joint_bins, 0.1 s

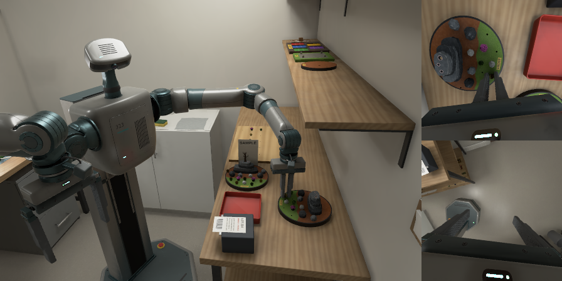R joints -8 120 20 118 -60 84 -147, 433 -444 321, 0 0 -100, 0 -100 0, 128. L joints 90 41 -104 87 91 -76 -10, 670 290 37, 0 0 -100, -82 -57 0, 15. Torso joints 717. Base. Camera 975 -660 780, -52 73 -44, 83 55 -6

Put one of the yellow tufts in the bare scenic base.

128 128 128 128 128 128 128 255 128 128 128 128 128 128 128 26 128 128 128 128
